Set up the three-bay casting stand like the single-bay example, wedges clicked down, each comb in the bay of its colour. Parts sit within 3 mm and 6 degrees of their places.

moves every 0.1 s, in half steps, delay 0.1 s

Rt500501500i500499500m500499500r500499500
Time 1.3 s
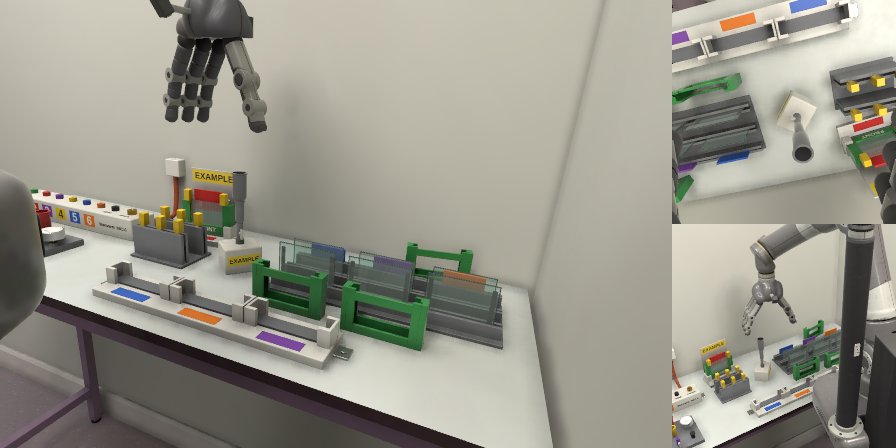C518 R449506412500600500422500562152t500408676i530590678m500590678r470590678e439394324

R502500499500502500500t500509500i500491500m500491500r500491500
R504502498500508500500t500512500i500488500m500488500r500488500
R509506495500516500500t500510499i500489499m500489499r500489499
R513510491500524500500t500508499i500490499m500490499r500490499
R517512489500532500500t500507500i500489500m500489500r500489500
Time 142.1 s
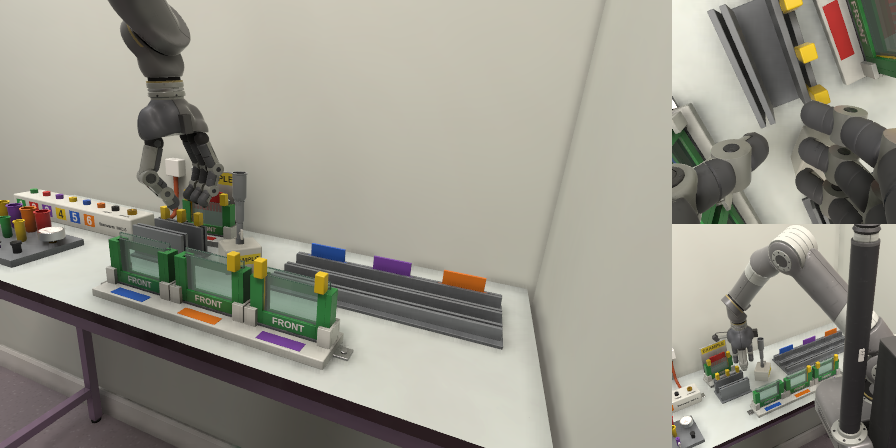C518 R428546435507599509558488580023t500476676i530521678m500522678r470522678e409416355

R509520536501464502500
R504514516500482500500
hold
hold
hold
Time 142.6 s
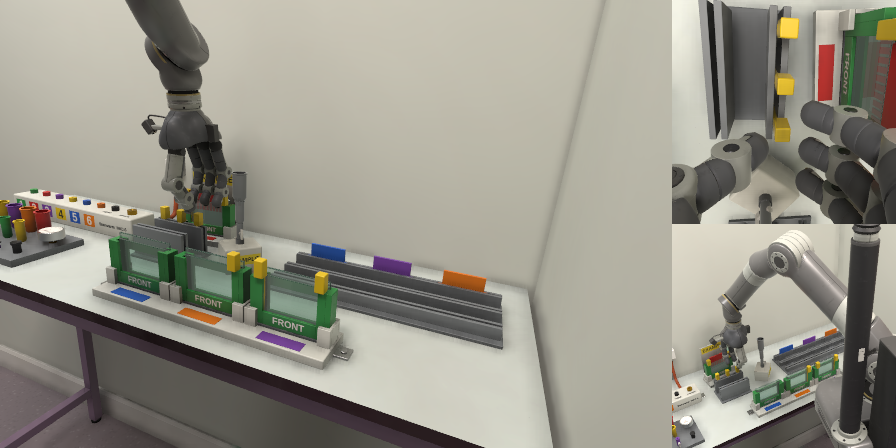C518 R429550442505599511537488592023t500476676i530521678m500522678r470522678e413419359

R503510501503500501500
R503522501
R502528499
R502528499
R502524499
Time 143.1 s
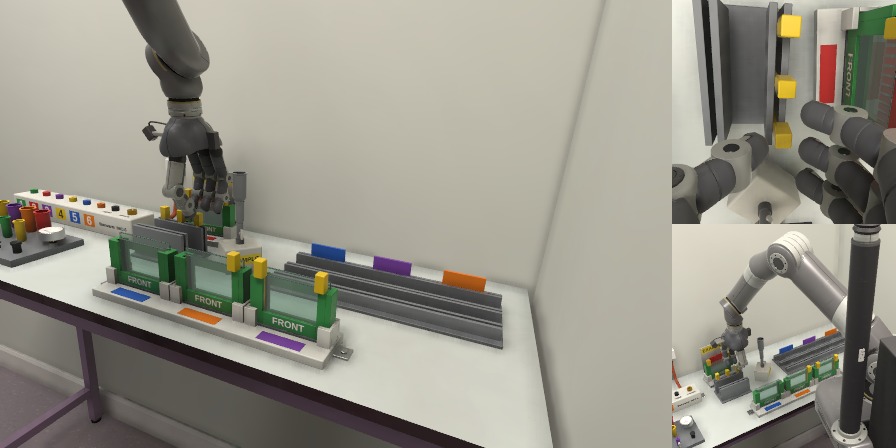C518 R429554442505599512537487592023t500476676i530521678m500522678r470522678e413421360

R500520500
R499512498
R500504500
hold
Rt500504500i500496500m500497500r500496500
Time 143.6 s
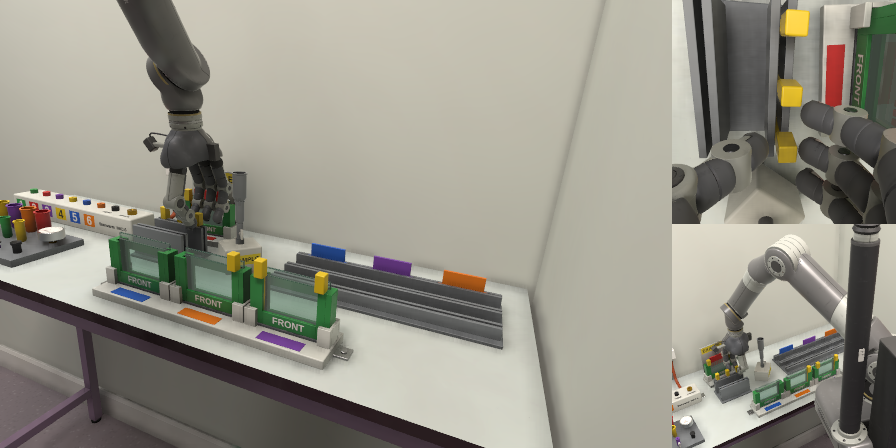C518 R429558442505599512537487592023t500476676i530521678m500522678r470522678e413423362

Rt500505500m500496500r500495500
Rt500505500i500496500m500496500r500495500
Rt500501500i500501500m500499500r500500501
Rt500503499i500498500m500499500r500499500
Rt500502500m500497500r500498500
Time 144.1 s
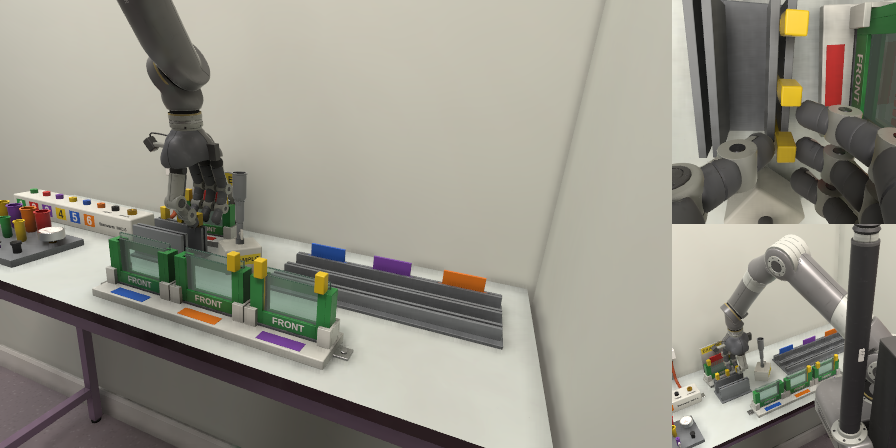C518 R429558442505599512537487592013t500481675i530517678m500518678r470517678e413423362

Rt500502499i500499500m500499500r500498499
Rt500505498i500498499m500498499r500497498
Rr500497499
Rm500497499
Rt500503499
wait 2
R500482500
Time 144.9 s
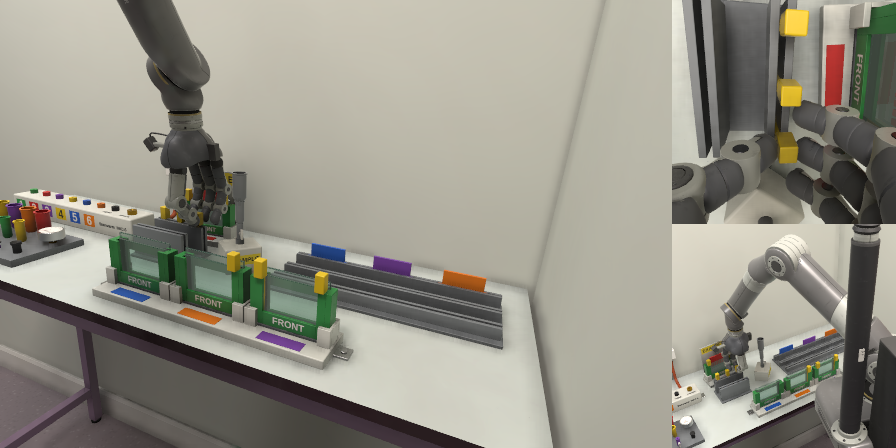C518 R429558442505599512537487592011t500484675i530515677m500518678r470513677e413423362

R500464500
R499450498
R501444497e494476476
R502440499e494476476
R498440496498504501500e496474475
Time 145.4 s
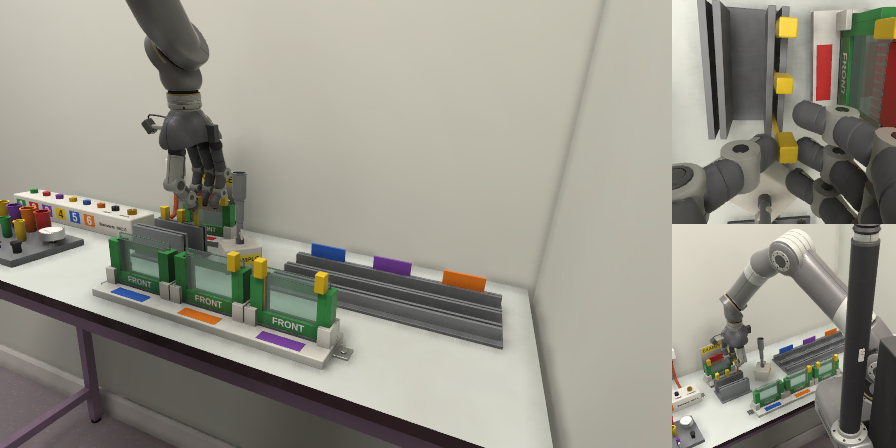C518 R429548442505599512537487592011t500484675i530515677m500518678r470513677e413418358

R496446479498528501500m500496499e482472469
R495454460500558500500
R489468445500578500500
R490478438500588500500
R492486437497590499500
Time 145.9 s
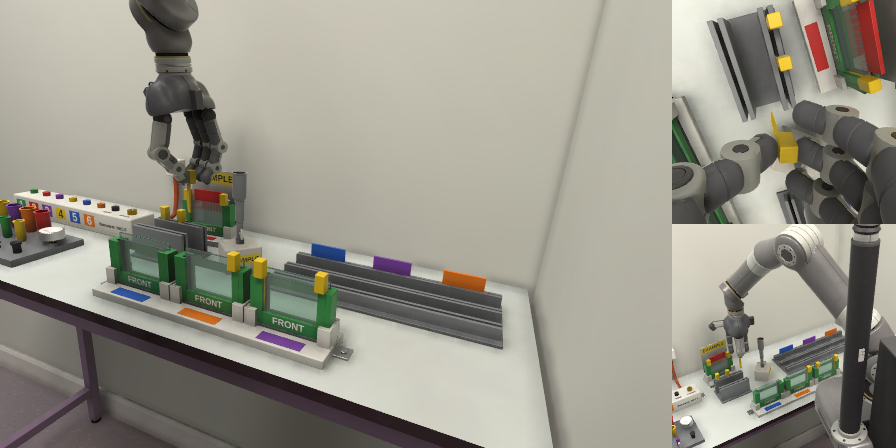C518 R428535434508599510569487571011t500484675i530515677m500518678r470513677e406410348

R494488436497592499500t500502500
R497490437497592499500
R502490438498592501500i500499500
R507490440498592501500t500503499e466498477
R513490442497592499500m500496499r500499500e469500480
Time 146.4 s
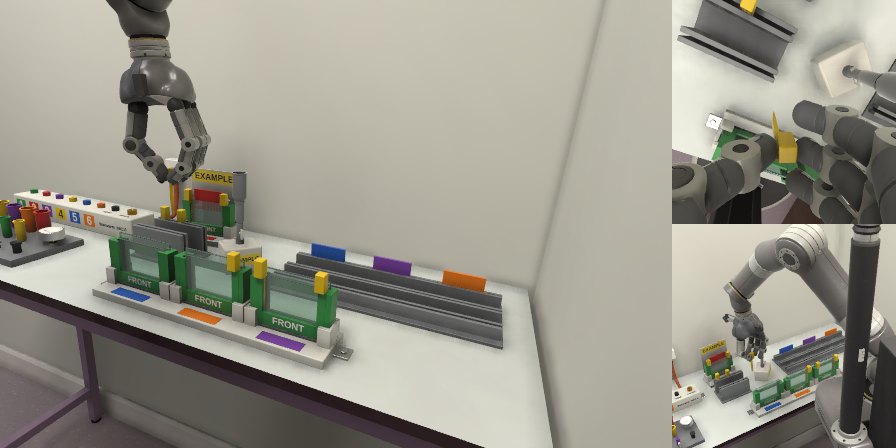C518 R427531416511599500599489492011t500483675i530515677m500517678r470513677e396406338

R518490443497590499500i500499500e478498484
R525490444498590501500
R532490445498592501500
R536490448497592499500
R539492449497590499500m500495498
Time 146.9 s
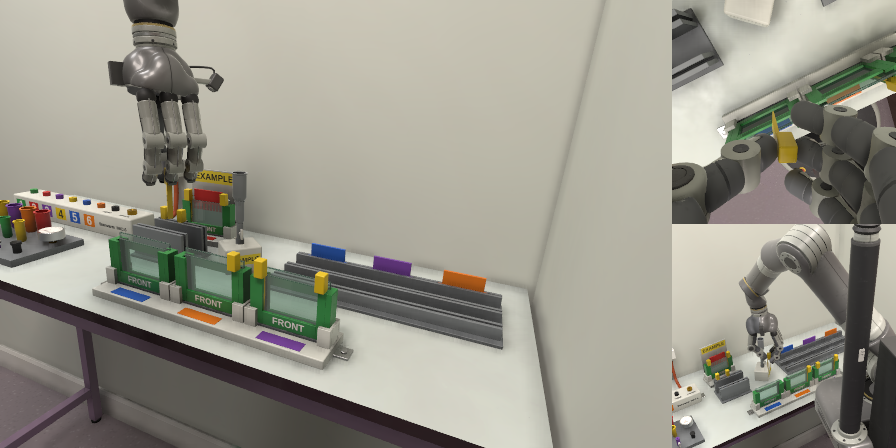C518 R433528399505599490549489413011t500483675i530514677m500517678r470512677e390405333

R540498448498590501500
R540510448500588500500
R536522452500582500500m500496499
R526532467497556499500t500504499
R516538483497530499500
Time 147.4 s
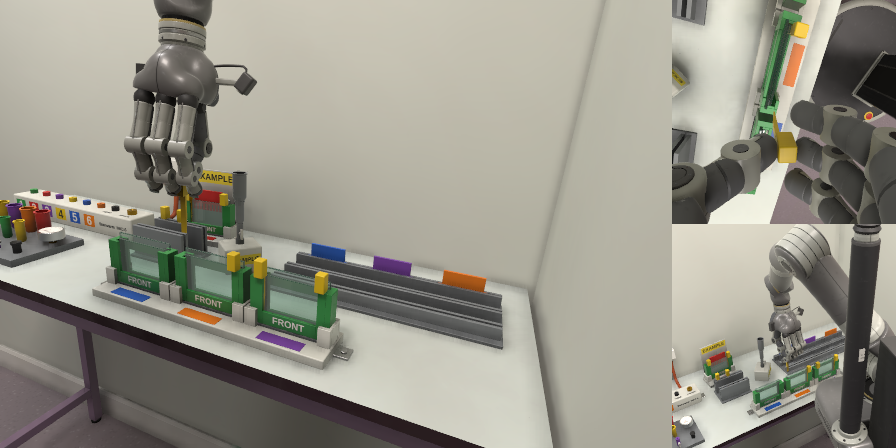C518 R443529386496599490475489404010t500483675i530513677m500517678r470512677e388406334

R506526495500512500500
Rt500503499m500495498
Rt500502499m500496498
Rt500501500m500496499
R500502500i500501500m500497499r500501500
